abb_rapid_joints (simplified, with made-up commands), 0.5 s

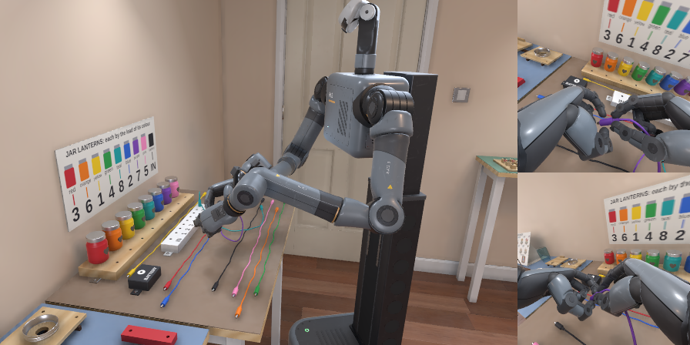R joints 19 17 -56 101 -15 -47 104, 542 116 148, 22 69 -68, 97 -22 9, 0, tips 25 43 122, 25 62 123, 6 44 75, -13 40 67. L joints 5 27 -15 112 42 -65 53, 552 140 124, -8 -70 -71, -95 -15 26, 8, tips 17 -29 108, 26 -64 109, 6 -44 74, -13 -40 65. Torso joints 732. Base. Camera 597 1139 617, -17 -93 -31, -98 17 1
T_ROB_R: MoveAbsJ [18.8,16.9,-55.6,100.5,-15.4,-47.3,103.6], v10, fine, tool0;
T_ROB_R: g_MoveTo 0.0;
T_ROB_R: Set_thumb [25.0,43.0,121.6];
T_ROB_R: Set_index [24.9,61.6,123.5];
T_ROB_R: Set_middle [5.6,44.0,74.6];
T_ROB_R: Set_ring [-13.1,40.3,66.5];
T_ROB_L: MoveAbsJ [5.0,27.0,-15.1,111.6,41.8,-65.3,53.1], v10, fine, tool0;
T_ROB_L: g_MoveTo 8.0;
T_ROB_L: Set_thumb [16.8,-29.3,108.0];
T_ROB_L: Set_index [25.5,-63.9,108.6];
T_ROB_L: Set_middle [5.6,-43.8,73.5];
T_ROB_L: Set_ring [-13.1,-40.2,65.2];
Set_torso [732.4];
Set_base [0.0,0.0,0.0];

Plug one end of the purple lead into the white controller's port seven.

T_ROB_R: Set_thumb [26.2,52.0,118.1];
T_ROB_R: Set_index [23.7,54.2,121.1];
T_ROB_R: Set_middle [5.6,43.9,74.6];
T_ROB_R: Set_ring [-13.1,40.3,66.4];
T_ROB_L: MoveAbsJ [4.6,29.4,-11.9,111.5,45.9,-66.1,50.6], v40, fine, tool0;
T_ROB_L: g_MoveTo 7.7;
T_ROB_L: Set_thumb [16.8,-29.4,108.0];
T_ROB_L: Set_index [25.5,-62.9,109.4];
T_ROB_L: Set_middle [5.6,-44.1,74.3];
T_ROB_L: Set_ring [-13.3,-40.1,66.8];
Set_base [0.1,0.0,0.0];
